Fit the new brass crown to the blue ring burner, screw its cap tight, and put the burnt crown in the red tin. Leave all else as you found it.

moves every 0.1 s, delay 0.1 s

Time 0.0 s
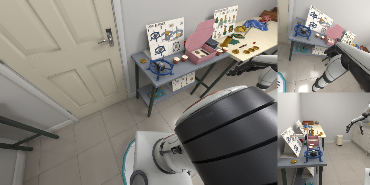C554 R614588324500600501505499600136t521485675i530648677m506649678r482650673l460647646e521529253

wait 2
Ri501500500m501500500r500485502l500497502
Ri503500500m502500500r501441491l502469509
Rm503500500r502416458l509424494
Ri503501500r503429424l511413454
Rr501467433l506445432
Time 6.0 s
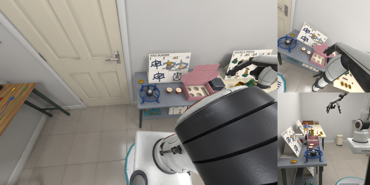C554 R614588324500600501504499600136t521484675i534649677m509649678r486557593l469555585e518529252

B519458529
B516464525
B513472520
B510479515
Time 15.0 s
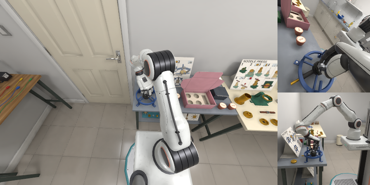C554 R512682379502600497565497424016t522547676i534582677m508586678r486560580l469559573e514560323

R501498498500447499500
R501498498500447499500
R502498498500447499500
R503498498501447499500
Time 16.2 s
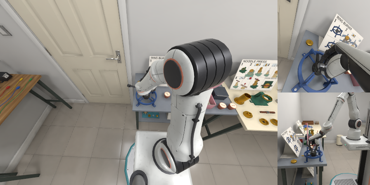C554 R512682379502600504540496592016t523547677i534583678m508585677r486561580l469559572e524534289

hold
hold
R503498500t500516495i499494498m500493497
R502498499500503501500t500501500i500499500m500499500
R501498500500510501500t500499500i500501500m500501500
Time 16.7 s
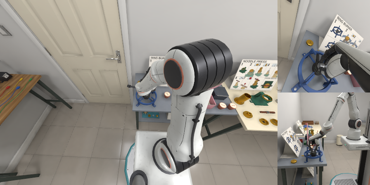C554 R512682378502600504540495592016t523547677i534583678m508586677r486561580l469559572e524534289

R502498501501519500500t500498500i499501500m500501500
R502497501501532500500t500499499i499502499m500502499
R502497501501544500500t500499500i500502500
R501497501500551500500t500498500i500506500m500503500r500498503l500499502
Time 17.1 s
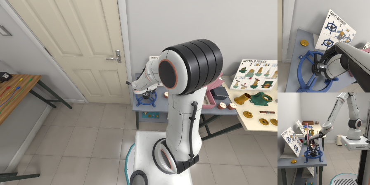C554 R512681379503600504563495578022t522543677i533585678m508588678r486561580l469559572e520536292

R500499501499553500500t500498500r500499505l501497508
R500500500499554500500t499498499m500502500r500499505l500499506
R501500500499553500500t499500499r500498509l500499503
R502500500499553501500t499500500r500498507l501498504
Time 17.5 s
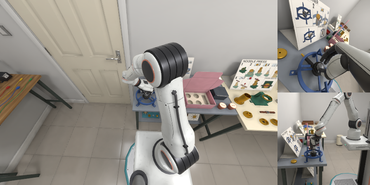C554 R512680379505600502599495511029t522541677i533591678m508591678r486559585l469557578e511545304

R502501501499553501500r500499507l502498504
R503501501499552501500r500500503l501499505
R503500500500554501500t500502500i500499500m501499500r500500502
R503501500500554501500t500505500i500496500m501496500
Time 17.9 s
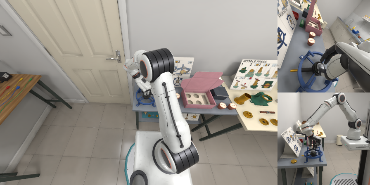C554 R512681379504600498578495438029t521541677i533591678m508591677r486557593l470555583e512557319

R503502500500553501500t500505500
R504502499500552501500t500504500i500496500m500496500
R504501499501553501500t500501500i500496500m500501500
R503501499501542502500t500499500i500496500
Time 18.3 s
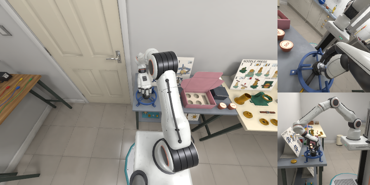C554 R512681379502600496510495401022t521545677i533587678m509588678r486557594l470555584e521565328

R503500499501529502500i500495500
R502499500500515502500t501509498i499498499m499495499r500500499l500500499
Rt502520494i498493497m499490497r500500496l501501497
R501499500501501501500t503528490i498489495m499486494l501501496
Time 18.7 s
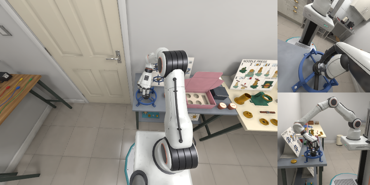C554 R512682379499600495465495406020t521545677i534584678m509589678r486557594l470555584e529563329

Rt502522493i498489496m499488495r500500496l501501496
Rr500500496l501501496
Rt501516495i498493497m500490496r500500496
Rt501518494i498491497m500489496r500501496l500501497
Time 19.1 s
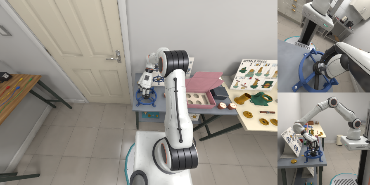C554 R513682379498600496465496407016t522548676i533584677m508588678r486557588l470557579e529563328

R500499499500496500500t501521493i498490497m500488495r500501496l500501497
R500498499500487500500r499501496l500501497
R499498499500474500500r499501496l500501497
R499499499500460500500t501520493
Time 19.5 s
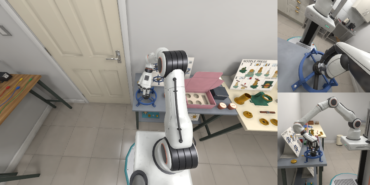C554 R513682379498600496473496404017t522548676i533584678m509588678r486558583l470558575e528563329

R498498499500451499500r500502498l500501498
R498498499499448499500
R498498498499446498500t500520494i499492497m500489496r500502498
R499498498500446498500
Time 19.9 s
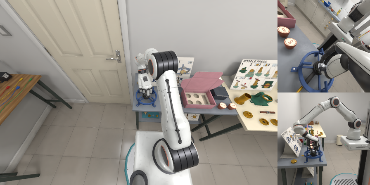C554 R512682379500600496538497408017t522548676i533583677m508588677r486560580l469559573e518563326

R499498497500447498500
R499498497500448499500
R500498497500448499500
R500498497500447499500
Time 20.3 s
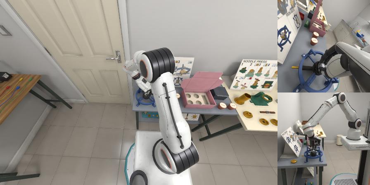C554 R512682379503600499593497463017t522547676i534583677m509587678r486560579l469559572e511553315

R501498497500447498500t499521493i499493498r499501500
R501498497500447499500
R502498497501447499500
R502498497501450499500
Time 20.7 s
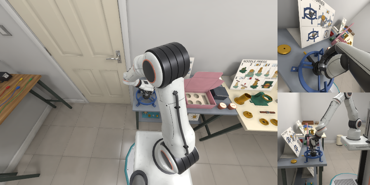C554 R512682379503600501591497541016t522547676i534582677m509587678r485561580l469559572e514542300

R502498497500455500500t499513496i499497499m500495498
R502499497500467500500t500503500i499500500m500499500
R502499497501482500500t500499500i500501500m500501500
R502498498501501500500i500501500m500502500
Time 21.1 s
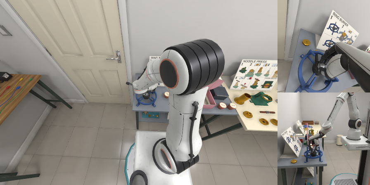C554 R511682379502600503548496587018t523546677i534582677m509587678r485561580l469559572e522535290

R502498500501519500500t499499500i500502500m500503500
R501497501501536500500t499499500i500502500m500503500
R501497500501546500500t500498499i500504500m500503500
R501498500500551500500t500498499i500503500m500501500
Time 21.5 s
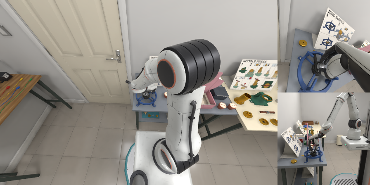C554 R512681379503600504567495574024t522543677i534585678m509590678r485561580l469559572e519536292

R501500500499553500500
R500500500498553500500t500499500i500502500r501497504l500498504
R501500500498552500500i500503500r501496505
R502501500499552500500r501498509l500497508
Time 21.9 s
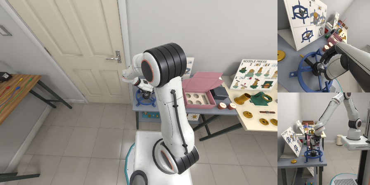C554 R512680379504600502600496504028t522541676i534588678m509592678r486560581l469559573e511546306

R503501500499552500500r500499507l500498506
R503501500500553501500t499500500r500500504l501500505
R503501500500552501500t499504500i500497500m500496499r499500505l501500505
R503501499500552501500m500495499
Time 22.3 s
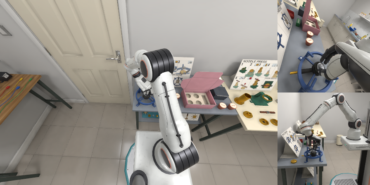C554 R512680379504600498574496432029t522541676i534591678m509591678r486557590l469556581e512558320

R504502499500553501500t500504500i500496500m500495500
R504502499500553502500t500504500i500496500m500496500r500500501
R504502499500549502500t500499500i500496500m500501500
R504501499501538501500i500496500
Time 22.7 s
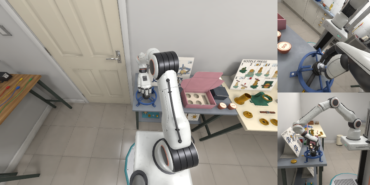C554 R512681379501600496504496400021t521545677i534587678m509587678r486557593l469556585e522564328

R503500499501525501500t501505499i499499500m500496499l501500499
R501499499501512502500t502514496i499496498m500491497r500500497l501500497
Rt502522494i498492497m499488496r500500496l501501496
Rm499488495r500500496
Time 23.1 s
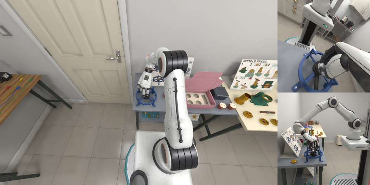C554 R512682379499600496464496407019t521546676i534584678m509588678r486557593l470556584e529563328

R501499500t501514496i499495498m499491496r500500496l501501496
R501499500500497500500t501514496i499494498m500490496r500500496
R501499500500489500500r500501496l501501497
R500499499500477500500t501517495i499493498m500489496r500501496l500501497
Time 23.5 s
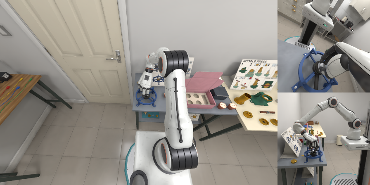C554 R513682379498600496466495406017t522548676i534584677m508588678r486557587l470557579e529563329

R500499499500463500500t501519494i498492497m500488495r500501496l500501497
R499499499500452499500r500501496l500501497
R499499499500448499500t500520493r500501496l500501497
R499499499500447499500m499488495l500501497
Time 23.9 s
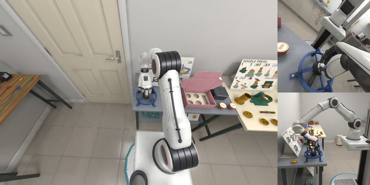C554 R512682379499600496516496401017t522547676i533583677m509587678r486558583l470558575e521564328

R499499498500447498500r499502498
R499498498500447498500
R499498498500446498500
R500498497500447498500
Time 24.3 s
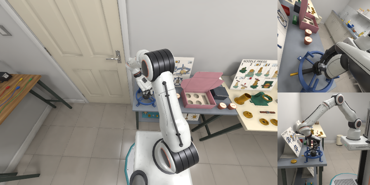C554 R512682379502600498582497442017t522547676i533583677m508587678r486560580l469559572e512557319

R500498497500447499500
R501498497500448499500
R501498497500447499500
R501498497501447499500
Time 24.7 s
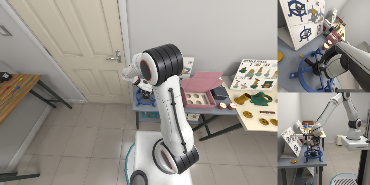C554 R512682379503600500598497517017t522547676i533583677m508586678r486560580l469559572e512545304

R502498498501449499500
R501498497501452500500t499515496i500496499m500493497
R501499497500464500500t500505499i500499500m500498499
R501499497501478500500t500499500i500501500m500501500
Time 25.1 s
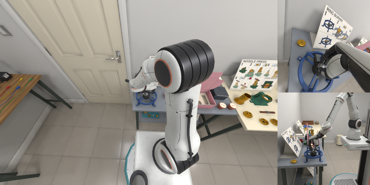C554 R512682379503600503560496580017t522546676i533583677m508586678r486560580l469559572e521536292

R501499498501498500500i499501500m500501500
R502498499501515500500t499498500i500502500m500502500
R501497501501533500500t499498500i500502500m500502500
R501497501500545500500i500502500m500503500
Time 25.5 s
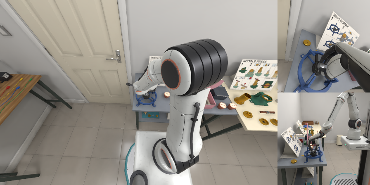C554 R512681379502600504553495585022t522544676i533585677m508588678r486560580l469559572e522535290

R501498500500550500500
R501499500499551500500
R501500500499552500500i500501500r500499502l500499502
R501500500499552500500t500499500i500502500m500501500r500500505l500498505
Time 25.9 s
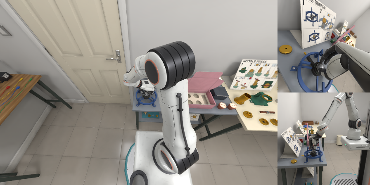C554 R512680379504600503596496528025t522542677i533587677m508591678r486560580l469559572e513542301

R502501500499552500500i500503501r501499505l500498504
R502501500499553501500i500503501r501498509l501498507
R503501500499552501500m501500500r500498507l501500505
R503500500499552501500t499503500i501498500m501497500r499498508l501498507
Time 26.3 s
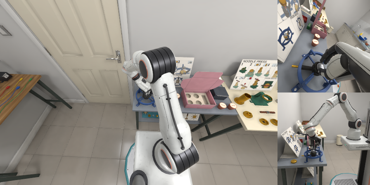C554 R512680379504600499587496452028t522542676i533590678m508592678r487559586l469557578e511554316

R504501500500553501500t499505500i501495500m500495500
R504502500500552501500m500495500l501499503
R504502499500552501500t500504500i500495500m500495500
R504502499500551501500t501499500i500495500m500499500
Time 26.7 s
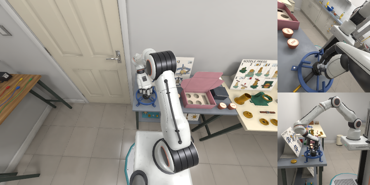C554 R512681379502600496528496404021t521545677i534586678m509588678r486557594l470555584e518564327

R504501499501540502500t501499500i500494500
R503500499501526502500t501509498i499497499m500494498r500501499l500500499
R502499500501514502500t502518495i498494497m500490496r500500496l500500496
Rt502524493i497491496m499487495l501500496
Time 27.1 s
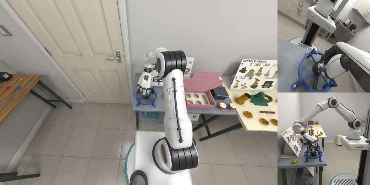C554 R512682379500600495469495405019t521545677i534582679m509588679r486557594l470556585e528563329

Rt502519494i498492497m499488495r500500496l501501496
Rt502519494i498491497m499487495r500500496l501501496
R501499500500499500500t502520493i498490496m500487494r500501496
R501499499500491500500r500501496l501501497
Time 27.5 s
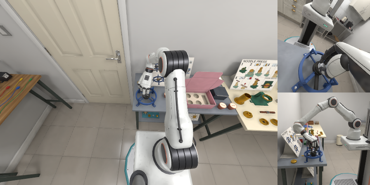C554 R513682379498600496465495407016t522548676i534583678m509588679r486557589l470556579e529563329

R500499499501480500500r500501496l500501497
R500499499501465500500
R500498499500454499500t501520494i498491497m499487495r500501496l500501497
R499498500500448498500
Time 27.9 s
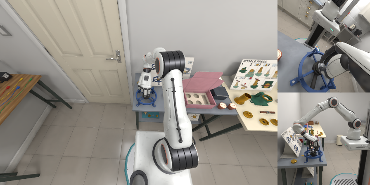C554 R512682379498600496493496400016t522547676i534582677m509587678r486557584l470558575e525564328

R499498499500447498500
R499498498499447499500t500521493r499502498l500501498
R499498498499446498500
R499498498500447498500
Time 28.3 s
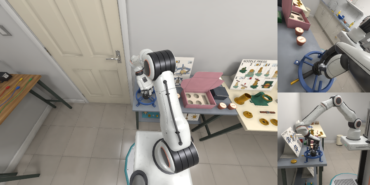C554 R512682379501600497566497425016t523547676i533582677m509586678r486559581l469559573e514560322

R500498497500447499500t499521493m500489495r500502499
R500498497500448499500
R500498497500447499500
R501498497501446499500
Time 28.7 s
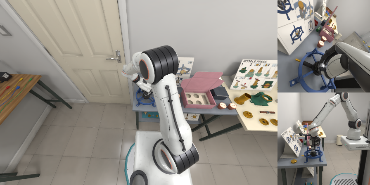C554 R512682379503600499600497493016t523547676i533582677m509586678r486561579l469559572e511548309

R501498497501447499500
R501498497501449499500
R501498497501450500500t498518494i499494498m500491496
R501498497500461500500t499507498i500498499m500497498
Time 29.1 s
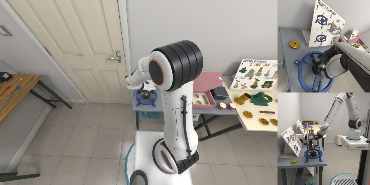C554 R512682379503600502575496566016t523546676i533582677m509586678r486561579l469559572e517538295

R501499497500476500500t500499500i500501500m500501500
R501499498501495500500i500501500m500501500
R502498499501512501500t500498500i499501500m500501500
R502497501501530500500t500498500i499502500m500502500
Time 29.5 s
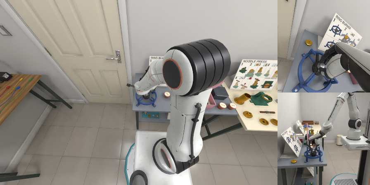C554 R511682379502600503545496589020t523545677i534584678m509588678r486561579l469559572e523535289

R502497501501543500500t500496500i500504500m500504500
R500498500500550500500t500497500
R501499499499551500500i500502500m500502500
R500500499499553500500t499500500i500503500r500498506l501498505
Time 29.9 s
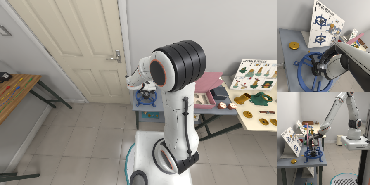C554 R512680379503600504586495550028t522541677i534588678m509592678r486561579l469559572e516539297

R501501500499552500500t499501500r500498505l500498504
R502501501499552500500r500497509l501497508
R503501500499553500500i500502501r500499506l500499504
R503501500499553501500t500501500r500500505
